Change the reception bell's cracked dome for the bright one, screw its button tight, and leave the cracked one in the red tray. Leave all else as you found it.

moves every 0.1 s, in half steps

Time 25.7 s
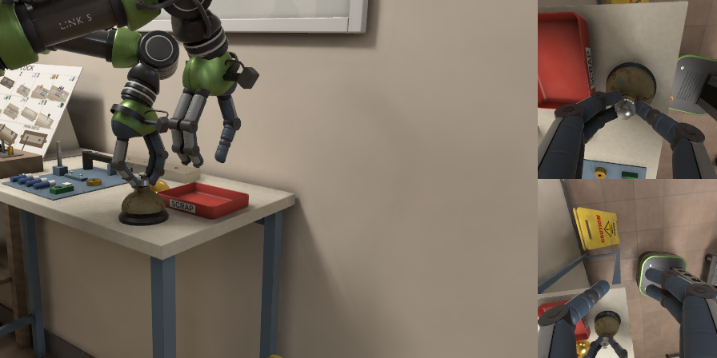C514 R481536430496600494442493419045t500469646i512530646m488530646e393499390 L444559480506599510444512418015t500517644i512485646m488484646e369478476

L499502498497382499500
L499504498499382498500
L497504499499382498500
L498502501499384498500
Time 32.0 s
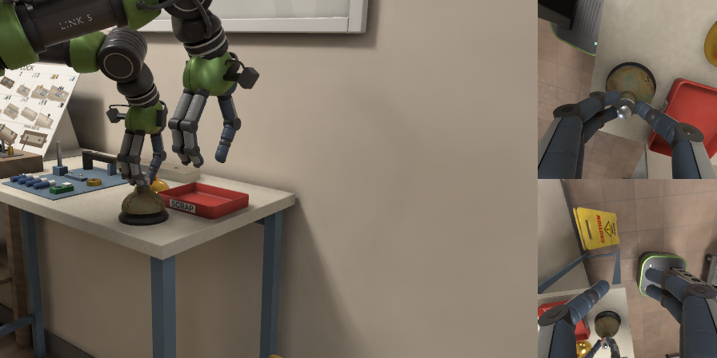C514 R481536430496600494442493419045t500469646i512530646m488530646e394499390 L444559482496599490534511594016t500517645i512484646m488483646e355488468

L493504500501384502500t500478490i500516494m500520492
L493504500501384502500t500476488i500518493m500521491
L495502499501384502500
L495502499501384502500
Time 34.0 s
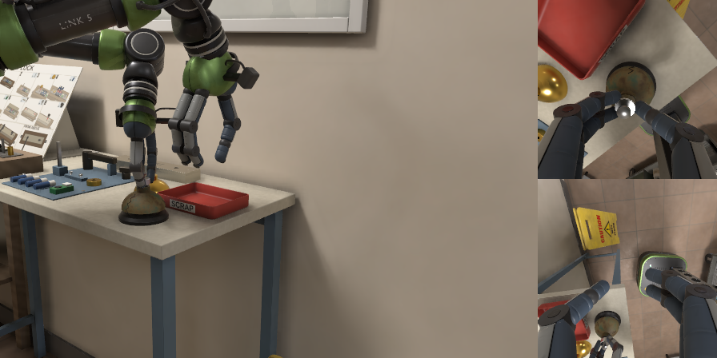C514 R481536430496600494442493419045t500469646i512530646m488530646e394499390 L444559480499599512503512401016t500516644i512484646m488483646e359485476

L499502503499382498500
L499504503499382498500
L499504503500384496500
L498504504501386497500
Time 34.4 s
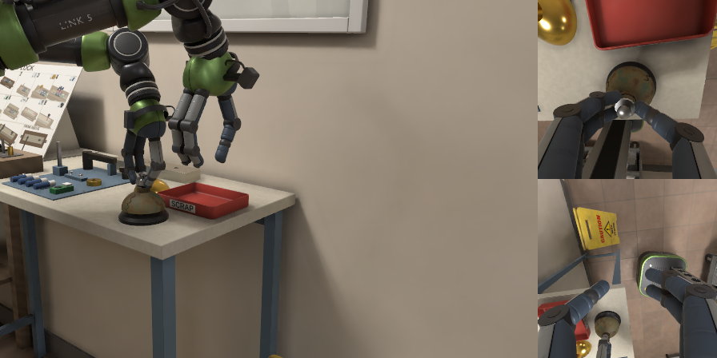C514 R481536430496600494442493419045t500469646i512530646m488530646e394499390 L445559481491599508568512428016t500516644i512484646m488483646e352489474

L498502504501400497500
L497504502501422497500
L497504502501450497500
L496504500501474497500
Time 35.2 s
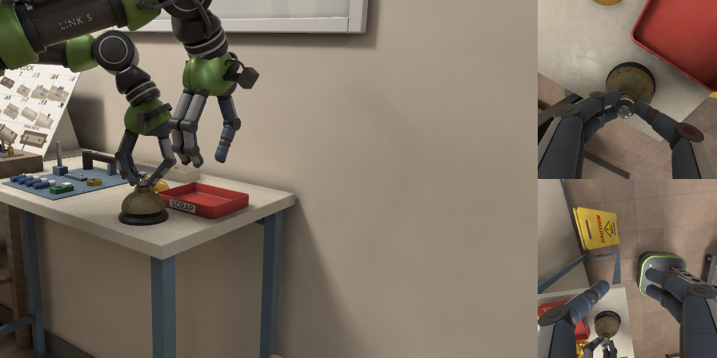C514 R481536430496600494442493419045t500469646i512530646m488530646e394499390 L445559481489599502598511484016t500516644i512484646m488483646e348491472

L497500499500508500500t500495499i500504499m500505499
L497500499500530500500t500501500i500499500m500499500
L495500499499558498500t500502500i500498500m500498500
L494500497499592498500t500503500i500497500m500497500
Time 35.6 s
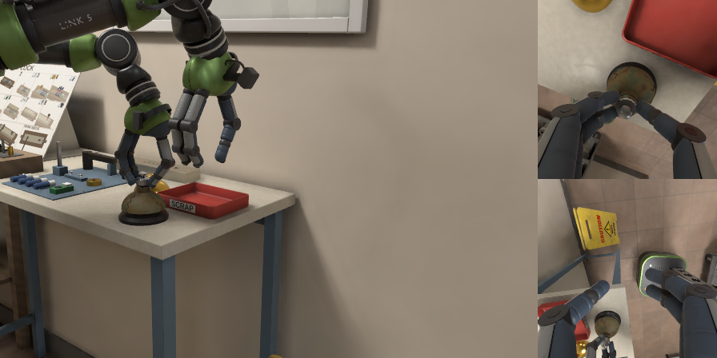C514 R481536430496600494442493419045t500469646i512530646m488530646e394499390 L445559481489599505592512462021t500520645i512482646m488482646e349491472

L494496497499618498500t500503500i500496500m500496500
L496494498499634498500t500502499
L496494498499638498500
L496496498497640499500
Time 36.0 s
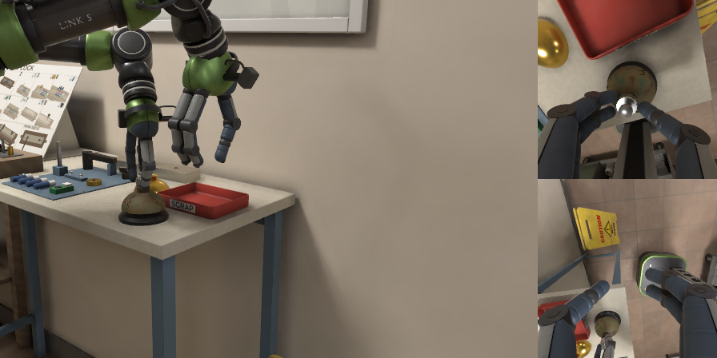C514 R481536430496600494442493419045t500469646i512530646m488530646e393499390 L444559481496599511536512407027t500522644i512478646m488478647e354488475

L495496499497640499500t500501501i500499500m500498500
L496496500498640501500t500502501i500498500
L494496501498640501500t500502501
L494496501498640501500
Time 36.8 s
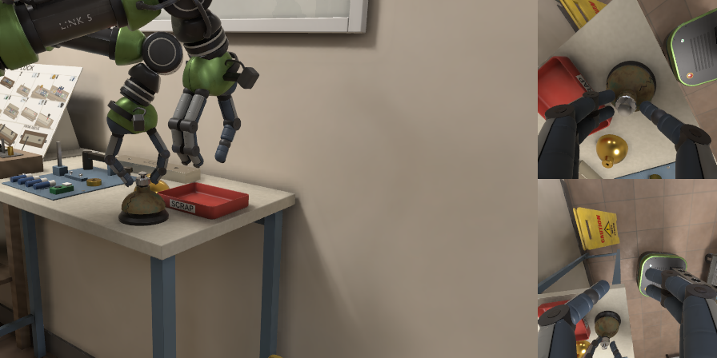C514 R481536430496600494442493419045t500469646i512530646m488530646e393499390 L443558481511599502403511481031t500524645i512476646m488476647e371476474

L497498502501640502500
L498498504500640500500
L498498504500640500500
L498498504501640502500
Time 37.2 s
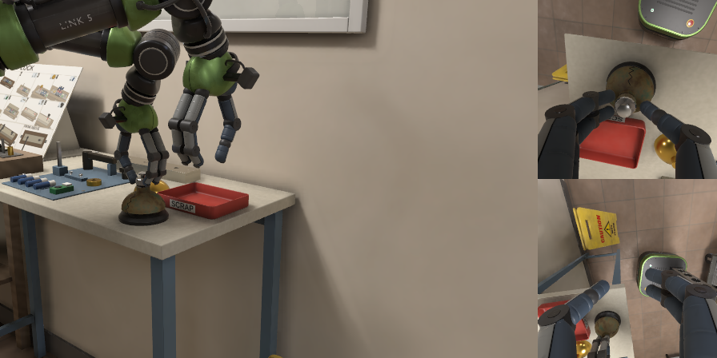C514 R481536430496600494442493419045t500469646i512530646m488530646e393499390 L444558482508599492423511562031t500525645i512476646m488476647e370478470

L498498501503640501500
L498498501502640499500
L498498501502638499500
L498498501502634499500
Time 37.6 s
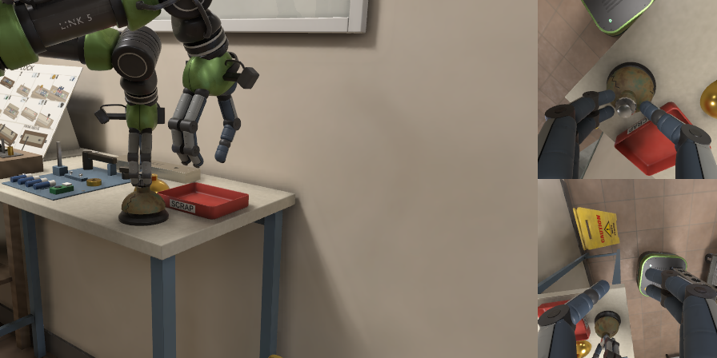C514 R481536430496600494442493419045t500469646i512530646m488530646e393499390 L444558482500599489497511599031t500525645i512476646m488476647e361485468

L500498500502626499500
L500498500502602499500
L498498501502574499500
L498500501500542500500
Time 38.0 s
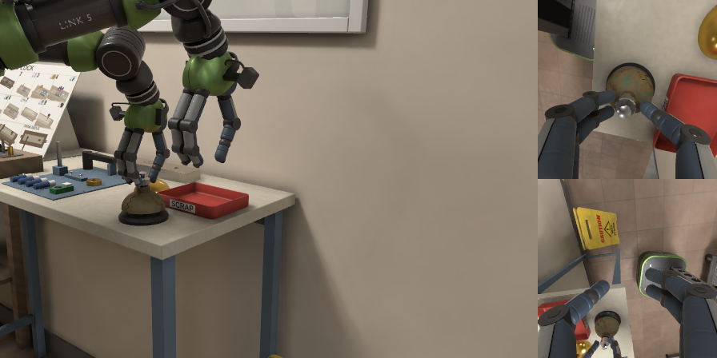C514 R481536430496600494442493419045t500469646i512530646m488530646e394499390 L444558482494599492554510584031t500525645i512476646m488476647e353489468

hold
hold
hold
hold
Lt500496501i500504501m500505500
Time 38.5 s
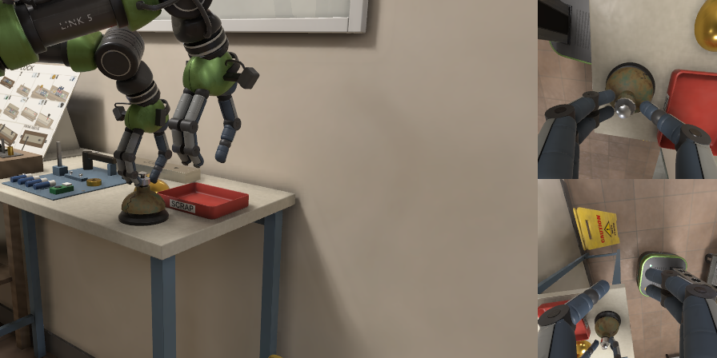C514 R481536430496600494442493419045t500469646i512530646m488530646e394499390 L444558482493599492557511581031t500524645i512477646m488476647e352489468

L496498498499498498500
L498498497499494498500t500496500i500504500m500505500
L496498498499492498500t500494500i500506500m500505500
L497498499499480498500t500494500i500506500m500505500
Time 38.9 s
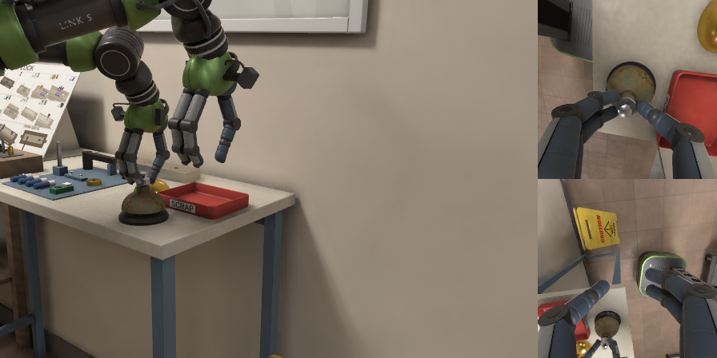C514 R481536430496600494442493419045t500469646i512530646m488530646e393499390 L444558482494599491554511583021t500520646i512482647m488482647e352489468

L496498500500462500500t500499500i500505500m500501500
L496502500500436500500t500494497i500504498m500505498
L496504500500412500500t500484493i500510495m500512495
L496504500502396499500t500478490i500514494m500516494
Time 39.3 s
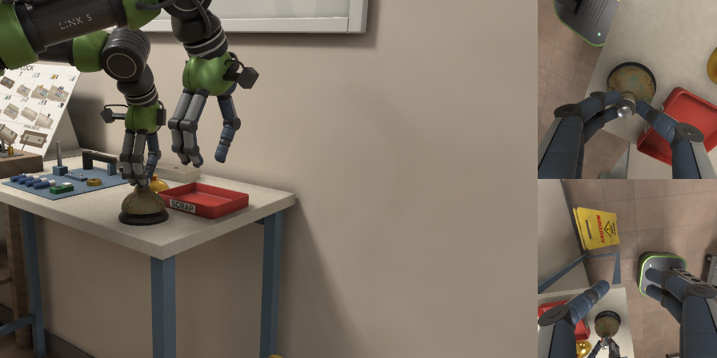C514 R481536430496600494442493419045t500469646i512530646m488530646e393499390 L444559482498599489524511597017t500518645i512484646m488483646e356488468

L496504500502386499500t500477489i500516493m500517493
L495502499501382502500t500475488i500518493m500520492
L495502499501382502500
L495502499501382502500i500518493
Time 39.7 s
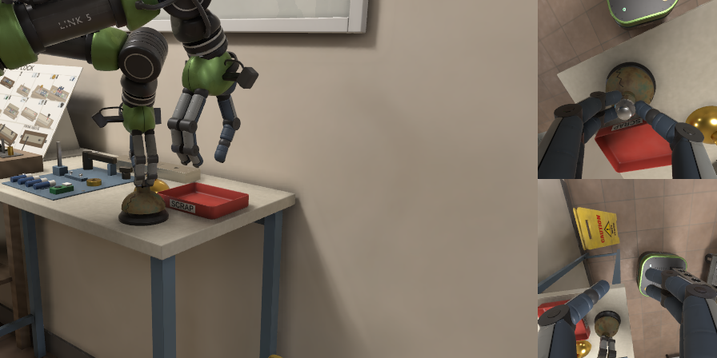C514 R481536430496600494442493419045t500469646i512530646m488530646e394499390 L444559482506599492447510584015t500517644i512485646m488484646e364482468

L496502498500382500500
L496502498498382501500
L496500498498382501500
L496500498498380501500
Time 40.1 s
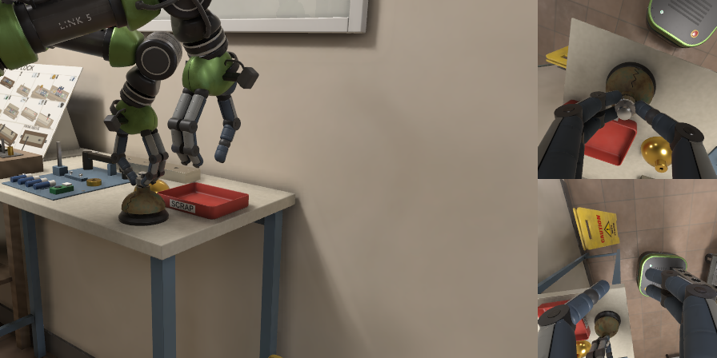C514 R481536430496600494442493419045t500469646i512530646m488530646e394499390 L444559481511599498404511527015t500517644i512485646m488484646e372477471

L496502498498380501500
L498502497498380501500
L498502497498382501500
L498502497498382501500
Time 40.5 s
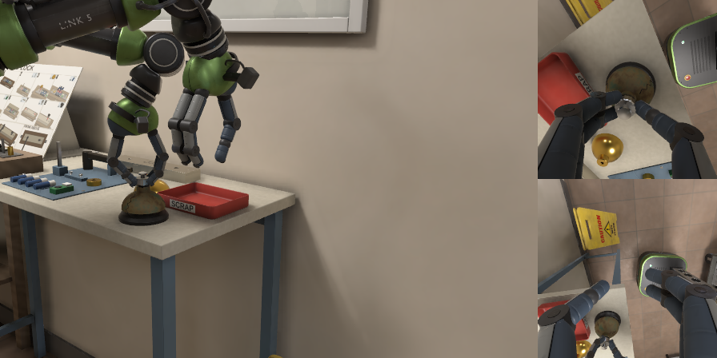C514 R481536430496600494442493419045t500469646i512530646m488530646e394499390 L444559481509599506411510456015t500517644i512485646m488484646e373475474

L498500497499382498500
L499502498499380498500
L499502498499380498500
L499502498497380499500
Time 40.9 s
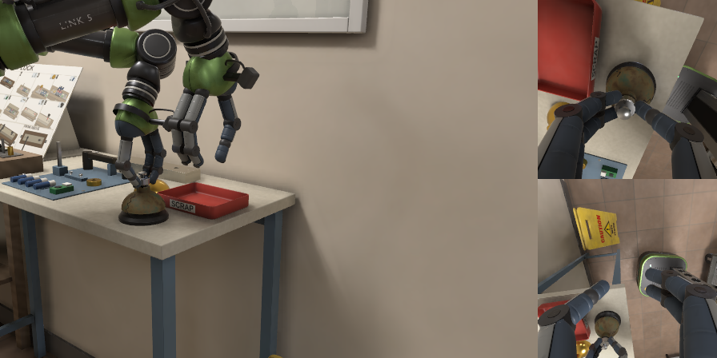C514 R481536430496600494442493419045t500469646i512530646m488530646e394499390 L444559480503599511464511407015t500516644i512485646m488483646e367480476

L499502498497380499500
L500502500498380497500
L498504501499382498500t500477489m500521491
L498504501499382498500
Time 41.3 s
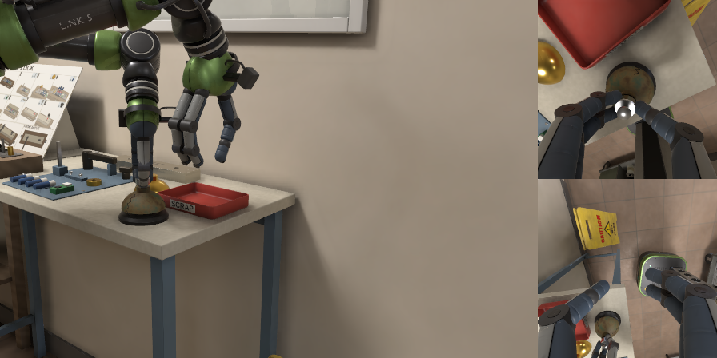C514 R481536430496600494442493419045t500469646i512530646m488530646e393499390 L445559481495599510535511407015t500516644i512485646m488483646e358486476

L498504501499382498500
L498504501501382497500
L498502501501384497500
L498504501501398497500
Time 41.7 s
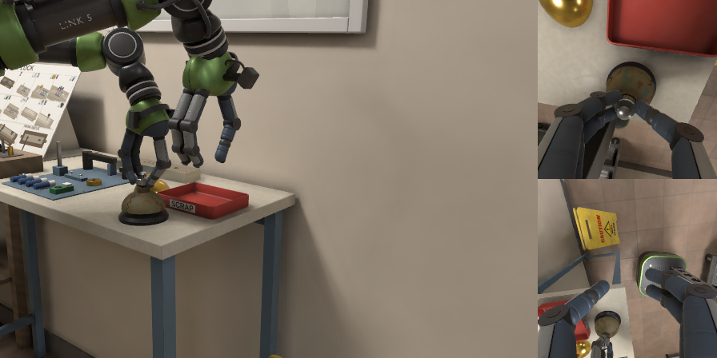C514 R481536430496600494442493419045t500469646i512530646m488530646e393499390 L445559481489599504588511453015t500516644i512485646m488484646e351490473

L497504499501420497500
L497504499501446497500
L497504499501470497500
hold
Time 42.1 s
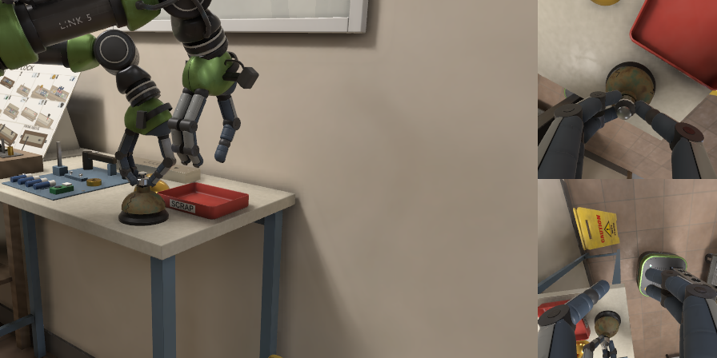C514 R481536430496600494442493419045t500469646i512530646m488530646e394499390 L445559481490599501598510483015t500516644i512485646m488483646e348491472

hold
hold
L496498498
L496494498t500480491i500516494m500519492
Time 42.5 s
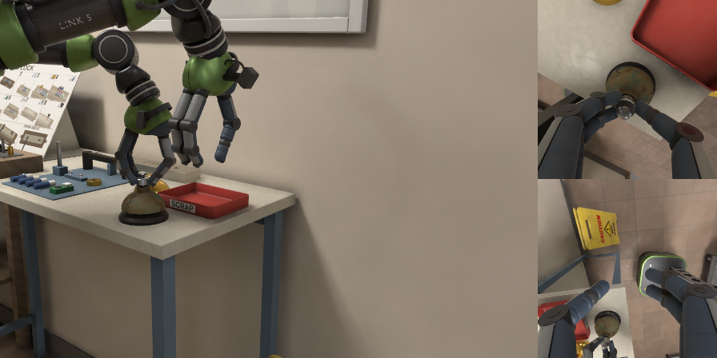C514 R481536430496600494442493419045t500469646i512530646m488530646e394499390 L445559481490599501598510484015t500517644i512485646m488484646e348491472

L496488498t500481493i500514495m500518493
L496482498t500483493i500513495m500516493
L496480498t500484493
L497482499t500484494i500512496m500515494
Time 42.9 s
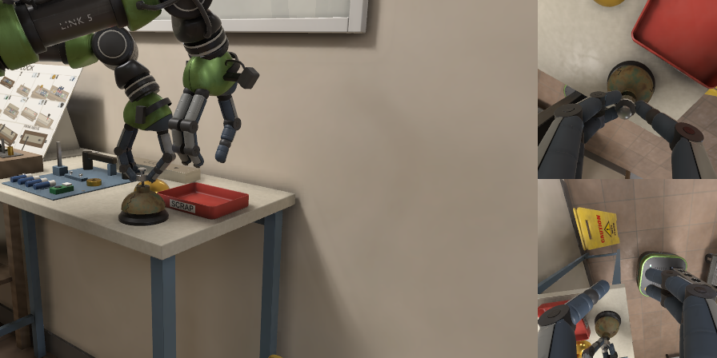C514 R481536430496600494442493419045t500469646i512530646m488530646e393499390 L445556481490599501598510484016t500517645i512485646m488484646e347491471

Li500511496
Lt500485494m500514495
hold
hold
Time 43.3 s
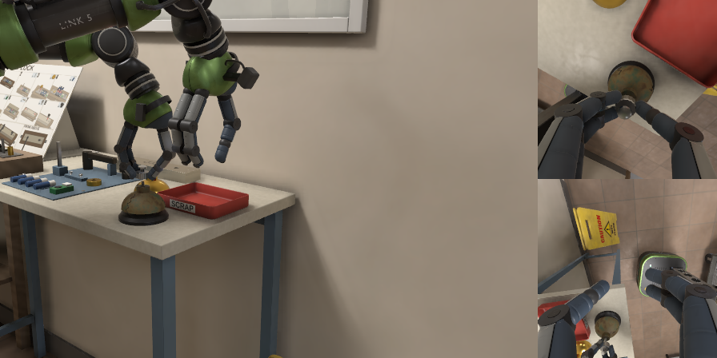C514 R481536430496600494442493419045t500469646i512530646m488530646e394499390 L445556481490599501598510484016t500517645i512485646m488483646e347491472

hold
R488502512500498500500 L495490515500498500500
R479506524500494500500 L490482534500496500500
R466512541500490500500 L483472561500490500500
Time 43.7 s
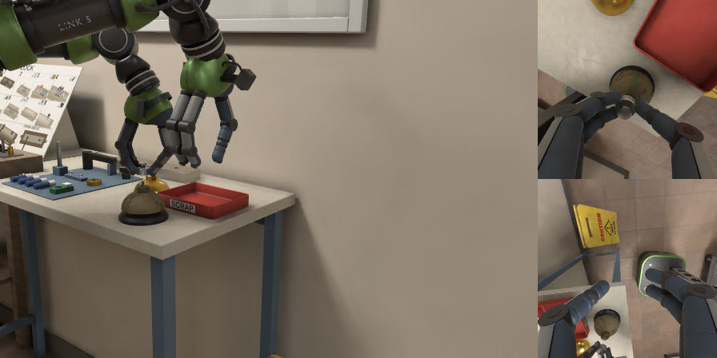C514 R480536432496600494443493418045t500469646i512530646m488530646e393499390 L445554483490599501598510485016t500517645i512485646m488483646e347491472

R458514555500486500500 L475468584500486500500
R449518567500480500500 L467464605500478500500
R442522576500476500500 L456466619500474500500
R440524579502472499500 L447472626500468500500
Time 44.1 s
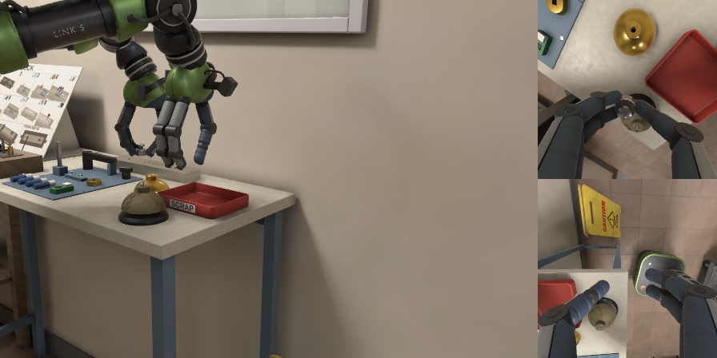C514 R472540443496600493453492412045t500469646i512530646m488530646e391499390 L440548501490599500599510496016t500517645i512485646m488483646e344492477

R440524579502468499500 L439478629500466500500
R440522579502466499500 L432486628501464502500
R440522579500466500500 L428490626501462502500
R441524581500468500500 L427494624501462502500
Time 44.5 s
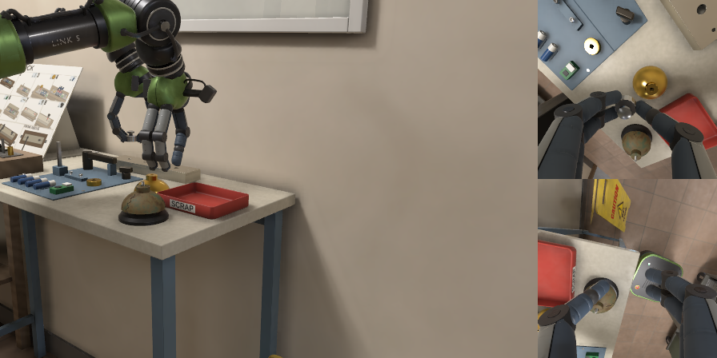C514 R460545459499600492474492404045t500469646i512530646m488530646e391499390 L427545527490599497597510522016t500517645i512485646m488483646e340493482

R441526581503468501500 L426496623502464499500
R440526579503470501500 L428496621502468499500t500486495
R442524576503474501500 L429496616503470501500
R449520567500478500500 L438496604501476502500
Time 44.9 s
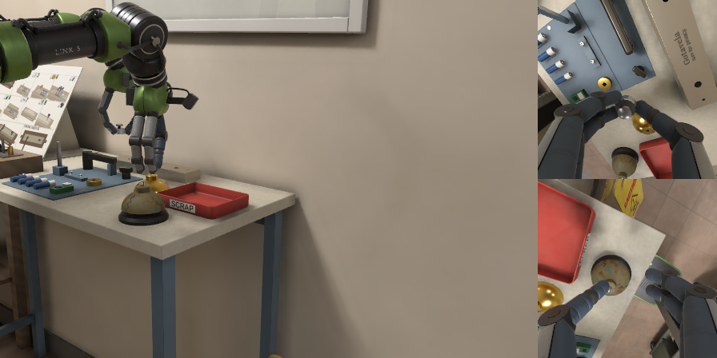C514 R451549472500600493490493401045t500469646i512530646m488530646e393499393 L415545546491599495592510539016t500517645i512485646m488483646e337493488

R456518556500484500500 L447496587501482502500i500510496
R467514543501488502500 L461496565500488500500
R478510529 L473496541
R488506514 L484498521
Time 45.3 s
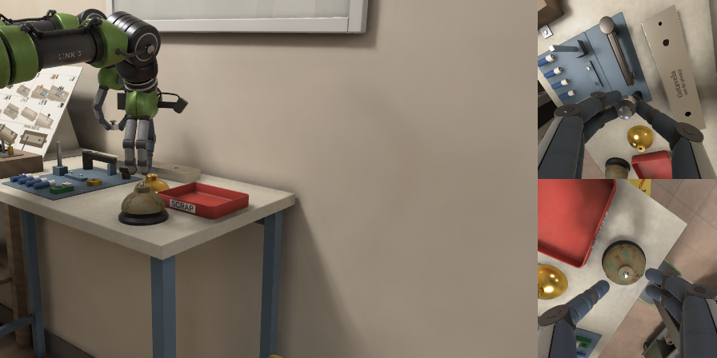C514 R444552482500600493498493400045t500469646i512530646m488530646e394498397 L407545560491599494588510547016t500517645i512485646m488484646e336492493

L494498506503498501500
R497498499502500499500
R499498498
L499498498
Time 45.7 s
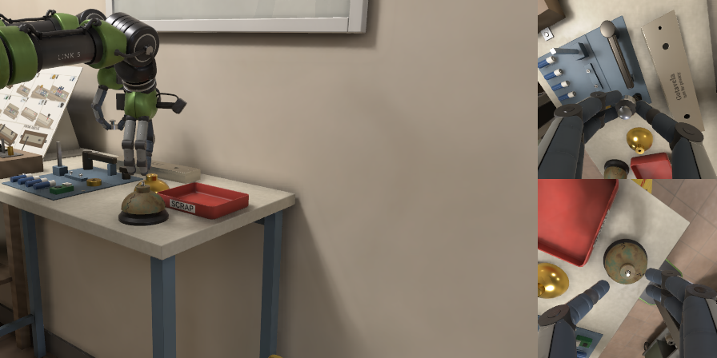C514 R444553482500600493499493400045t500469646i512530646m488530646e394498397 L407545560491599495587510548016t500517645i512485646m488484646e336492493

hold
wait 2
R500500496 L501498497
hold
hold
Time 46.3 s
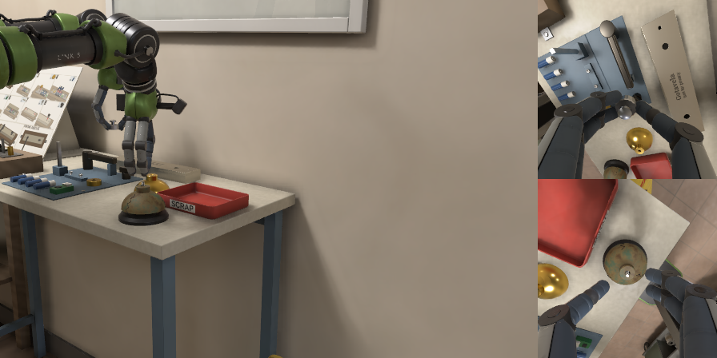C514 R444553482500600493499493400045t500469646i512530646m488530646e394498397 L407545560491599495587510548016t500517645i512485646m488484646e336492493

hold
R501514497t500504500i500496500m500496500
R502528499t500505500i500495500m500495500
R501538497t500505500i500495500m500495500
R502538499t500505500i500495500m500495500
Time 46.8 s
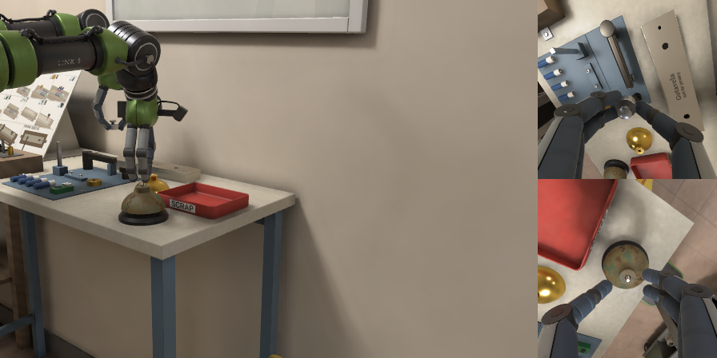C514 R444557482500600493498493400036t500473646i512526646m488526646e394498397 L407545560491599495587510548016t500517645i512485646m488484646e336492493

R499532498500500500500t500505500i500495500m500495500
R499522498t500505500i500495500m500495500
Rt500505500i500495500m500495500
Rt500505500i500495500m500495500
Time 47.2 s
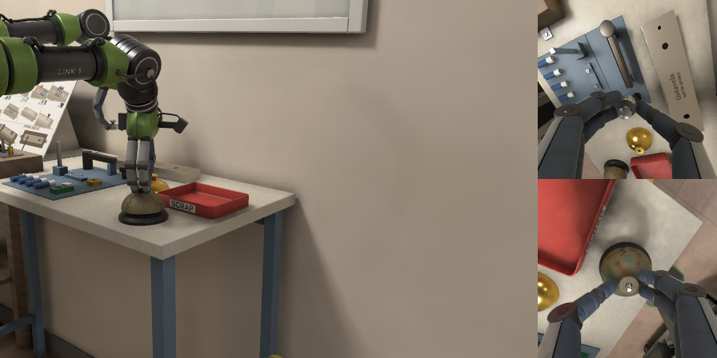C514 R444562482500600493498493400025t500479646i512520646m488520646e395498397 L407545560491599495587510548016t500517645i512485646m488484646e336492493

R499500498t500505500i500495500m500495500
Rt500505500i500495500m500495500
Rt500500499i500495500m500501500
Rt500502499i500499500m500498499
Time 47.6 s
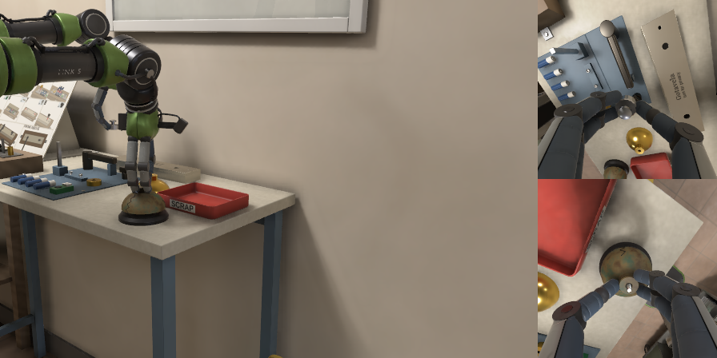C514 R444562482500600493498493400018t500482646i512516647m488518647e395498397 L407545560491599495587510548016t500517645i512485646m488484646e336492493

Rt500507497i500497498m500494498
Rt500512496i500494497m500491497
Rt500510497
R499496498
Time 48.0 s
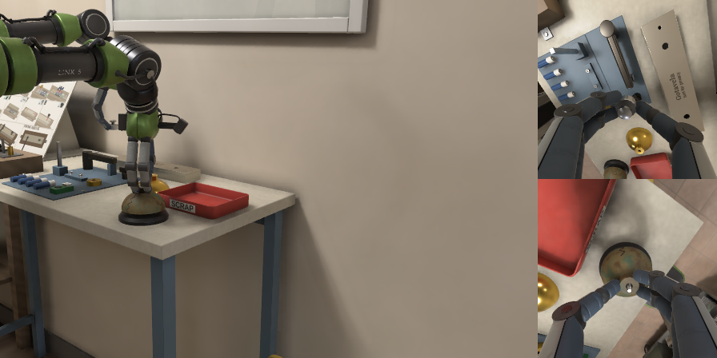C514 R445562482500600493498493400016t500484645i512516646m488518647e395498397 L407545560491599495587510548016t500517645i512485646m488484646e336492493

R499482498
R499464498
R501440502t500509497i500493498m500491497
R508426505
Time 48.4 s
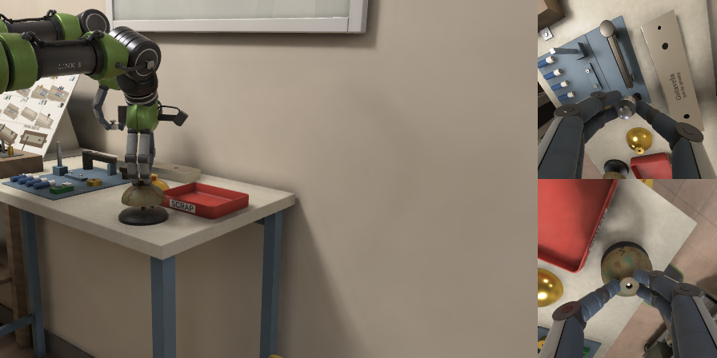C514 R445557482500600493498493400016t500484645i512516646m488518647e394498397 L407545560491599495587510548016t500517645i512485646m488484646e336492493

R529426525t500510496
R551440544498502501500t500511496i500492497m500490497
R569462559498504501500t500512495i500491496m500489496
R578482565500506500500
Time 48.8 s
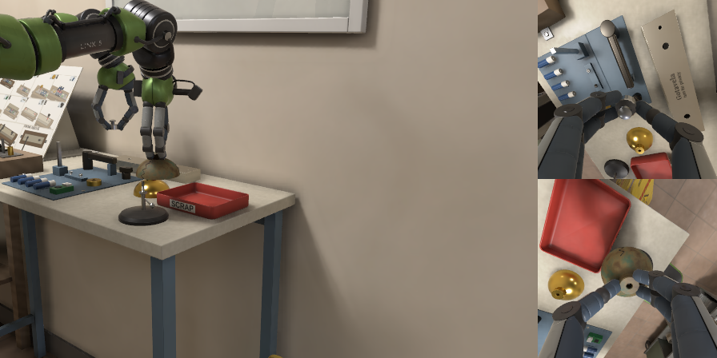C514 R452546488499600493497493400015t500484645i512515646m488517646e401497405 L407545560491599495587510548016t500517645i512485646m488484646e336492493

R582496568500508500500i500491497
R579506567501508497500
R568526557501508497500
R554546545502506499500
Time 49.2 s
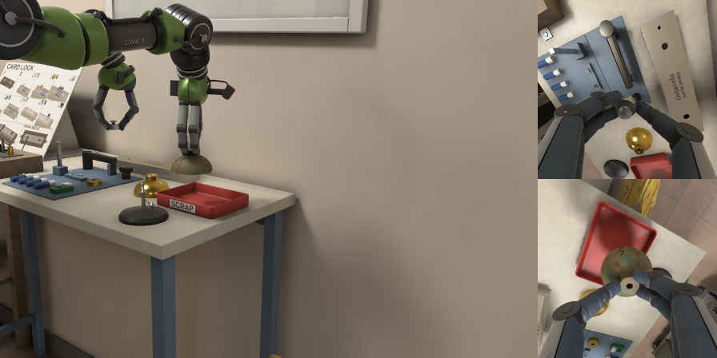C514 R465546499499600492493492401015t500484645i512515646m488517646e412491419 L407545561491599495587510548016t500517645i512485646m488484646e336492493

R532552527
R514546512502502499500
R504528502
hold
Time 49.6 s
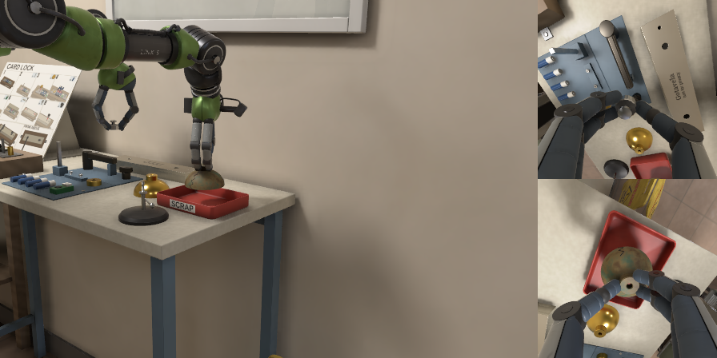C514 R471556504499600493491492401015t500484645i512515646m488517646e416488423 L407545560491599495587510548016t500517645i512485646m488484646e336492493

R499500498
hold
hold
R497514499
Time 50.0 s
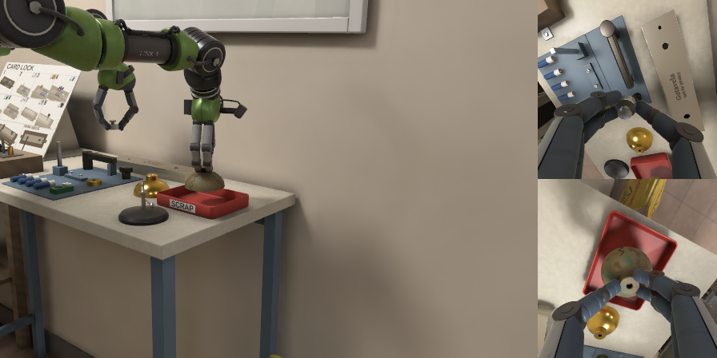C514 R471556505499600493491493401015t500484645i512515646m488517646e416488423 L407545560491599495587510548016t500517645i512485646m488484646e336492493

R498530497
R498542497498500501500
R498544497 L499498498
R498534497
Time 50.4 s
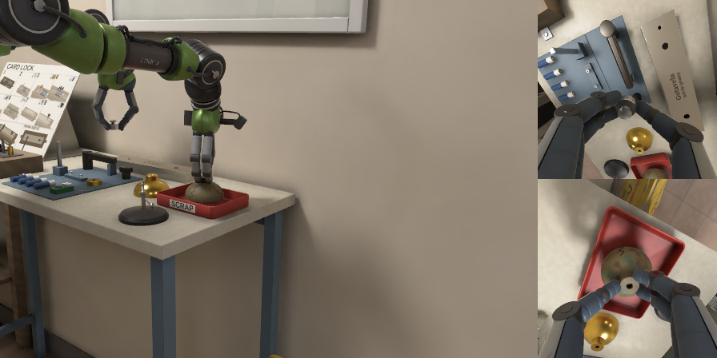C514 R471563504499600492491492401015t500484645i512515646m488517646e417487425 L407545560491599495587510548016t500517645i512485646m488484646e336492493

R495524496
hold
hold
R499498498
